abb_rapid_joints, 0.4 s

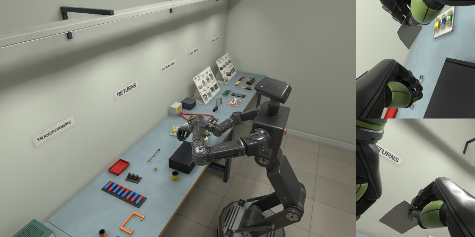R joints 53 16 -78 106 -44 -87 89, 565 1 241, 89 1 -45, 44 -15 88, 0, tips 15 41 124, 21 53 125, 3 53 127, -12 52 121, -27 50 109. L joints 80 40 -82 108 44 -69 37, 553 125 170, 23 22 -95, -85 52 -9, 0, tips 15 -44 124, 21 -55 125, 4 -50 126, -12 -51 122, -28 -53 109. Torso joints 442. Base. Camera -99 1364 1185, 42 -75 -52, -88 -48 -1
T_ROB_R: MoveAbsJ [52.8,15.6,-77.5,105.8,-44.0,-86.6,88.9], vmax, fine, tool0;
T_ROB_R: g_MoveTo 0.0;
T_ROB_R: Set_thumb [14.8,41.1,124.5];
T_ROB_R: Set_index [20.8,52.7,124.7];
T_ROB_R: Set_middle [3.4,53.1,126.5];
T_ROB_R: Set_ring [-12.0,52.4,121.2];
T_ROB_R: Set_little [-26.9,50.4,109.2];
T_ROB_L: MoveAbsJ [79.7,40.3,-82.3,107.9,43.9,-69.0,36.6], vmax, fine, tool0;
T_ROB_L: g_MoveTo 0.0;
T_ROB_L: Set_thumb [15.0,-43.9,124.4];
T_ROB_L: Set_index [20.7,-54.6,125.4];
T_ROB_L: Set_middle [3.6,-50.4,125.8];
T_ROB_L: Set_ring [-12.4,-51.2,121.8];
T_ROB_L: Set_little [-28.0,-52.6,108.8];
Set_torso [442.0];
Set_base [0.0,0.0,0.0];

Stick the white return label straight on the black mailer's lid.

T_ROB_R: MoveAbsJ [52.8,15.8,-77.4,105.8,-43.9,-86.4,89.1], vmax, fine, tool0;
T_ROB_R: Set_thumb [13.5,47.4,122.4];
T_ROB_R: Set_index [20.3,48.5,123.7];
T_ROB_R: Set_middle [3.6,50.7,125.5];
T_ROB_R: Set_ring [-12.0,52.2,121.2];
T_ROB_R: Set_little [-27.0,50.4,109.2];
T_ROB_L: MoveAbsJ [79.7,39.9,-82.4,107.6,43.9,-69.0,36.6], vmax, fine, tool0;
T_ROB_L: g_MoveTo 0.5;
T_ROB_L: Set_thumb [14.9,-48.4,122.9];
T_ROB_L: Set_index [21.3,-52.0,124.8];
T_ROB_L: Set_middle [3.8,-48.8,125.2];
T_ROB_L: Set_ring [-12.1,-50.4,121.7];
T_ROB_L: Set_little [-27.9,-52.5,108.7];
Set_base [-36.8,94.7,0.2];
